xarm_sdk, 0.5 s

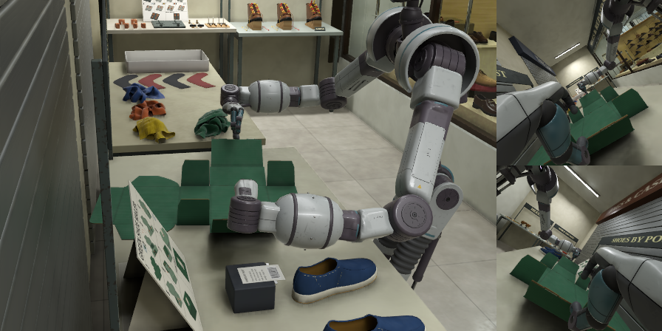R 593 -332 147, -1 64 -77, -1 77 64, 35, tips 23 20 140, 23 97 142, 9 54 93. L 590 317 144, 0 -63 -77, 0 77 -63, 35, tips 22 -20 140, 23 -96 141, 8 -54 93. Base. Camera 693 1938 945, -6 -92 -38, -100 5 3
right.set_servo_cartesian([593.0, -331.8, 147.4, 140.3, 0.2, -179.1])
right.set_gripper_position(252)
right.move_thumb(23.1, 19.8, 139.7)
right.move_index(23.0, 96.6, 141.6)
right.move_middle(8.6, 54.4, 93.1)
left.set_servo_cartesian([589.7, 317.1, 144.2, -140.6, 0.1, -179.7])
left.set_gripper_position(251)
left.move_thumb(22.4, -19.6, 139.9)
left.move_index(23.5, -96.0, 141.1)
left.move_middle(8.4, -54.3, 92.8)
base.move(0.0, 0.0, 0.0)

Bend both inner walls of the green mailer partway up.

right.set_servo_cartesian([592.0, -268.5, 208.8, 136.0, 0.0, -179.1])
right.set_gripper_position(245)
right.move_thumb(23.7, 21.6, 140.0)
right.move_index(23.3, 95.9, 141.5)
right.move_middle(8.6, 54.3, 93.2)
left.set_servo_cartesian([589.9, 252.1, 206.3, -136.1, -0.2, -179.7])
left.set_gripper_position(234)
left.move_thumb(22.5, -22.0, 139.9)
left.move_index(23.5, -96.1, 141.2)
left.move_middle(8.4, -54.2, 92.6)
